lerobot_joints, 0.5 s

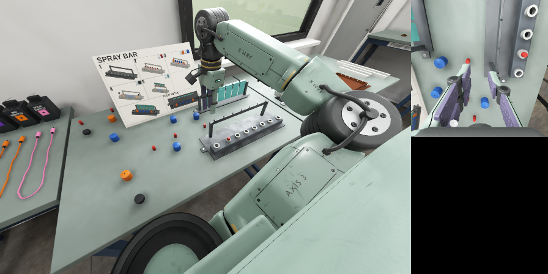R joints 91 112 -72 99 -65 103 -75, 598 -276 137, -1 0 -100, -100 1 1, 30. Torso joints 586. Base. Camera 224 -39 454, 58 -34 -74, -50 -87 0
{"j1.pos": 90.7, "j2.pos": 111.9, "j3.pos": -72.4, "j4.pos": 98.6, "j5.pos": -65.0, "j6.pos": 103.3, "j7.pos": -75.1, "grip.pos": 25, "t1.pos": 586.1, "forward.pos": 0.0, "left.pos": 0.0, "turn_left.pos": 0.0}

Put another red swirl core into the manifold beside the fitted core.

{"j1.pos": 86.3, "j2.pos": 107.9, "j3.pos": -78.6, "j4.pos": 99.3, "j5.pos": -70.4, "j6.pos": 98.0, "j7.pos": -73.0, "grip.pos": 25, "t1.pos": 586.2, "forward.pos": 0.0, "left.pos": -0.1, "turn_left.pos": 0.0}
